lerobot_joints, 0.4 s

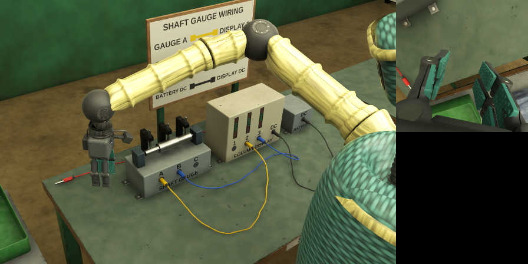R joints 111 12 68 87 -70 -73 33, 777 123 1038, 4 2 -100, -57 82 0, 49. Torso joints 666. Base. Camera -47 740 1869, 51 -65 -56, -78 -63 2
{"j1.pos": 110.6, "j2.pos": 12.4, "j3.pos": 67.8, "j4.pos": 86.6, "j5.pos": -69.6, "j6.pos": -72.8, "j7.pos": 32.8, "grip.pos": 44, "t1.pos": 665.8, "forward.pos": 0.0, "left.pos": 0.0, "turn_left.pos": 0.0}

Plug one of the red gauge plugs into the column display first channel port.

{"j1.pos": 105.8, "j2.pos": 10.9, "j3.pos": 70.0, "j4.pos": 71.3, "j5.pos": -70.0, "j6.pos": -76.2, "j7.pos": 4.4, "grip.pos": 44, "t1.pos": 666.5, "forward.pos": 0.0, "left.pos": 0.0, "turn_left.pos": 0.0}
